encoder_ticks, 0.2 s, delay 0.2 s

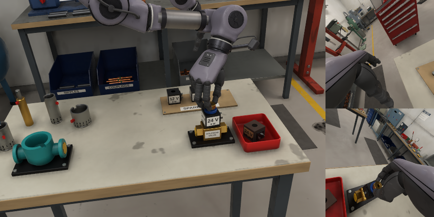R joints 33 -1 45 -19 -109 150, 469 -341 122, 0 0 -100, -87 -50 0, 18, tips 16 30 124, 22 63 125, 5 62 125, -12 42 56, -28 40 51. L joints 29 -15 55 159 48 -168, 624 1 134, 0 0 -100, -100 0 0, 96, tips 15 12 123, 26 -105 124, 5 -106 125, -16 -106 122, -40 -102 103. Torso joints 696. Camera 156 -1024 589, 21 82 -54, 95 -30 -8
2419,2039,2557,1830,803,3749,18,16,30,124,22,63,125,5,62,125,-12,42,56,-28,40,51,2379,1873,2672,3862,2600,135,96,15,12,123,26,-105,124,5,-106,125,-16,-106,122,-40,-102,103,696

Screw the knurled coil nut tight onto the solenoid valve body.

2421,2038,2554,1832,802,3752,3,16,42,121,21,56,123,5,55,122,-12,43,56,-28,40,51,2378,1873,2673,3862,2601,134,96,15,12,123,26,-105,124,5,-106,125,-16,-106,122,-40,-102,103,696
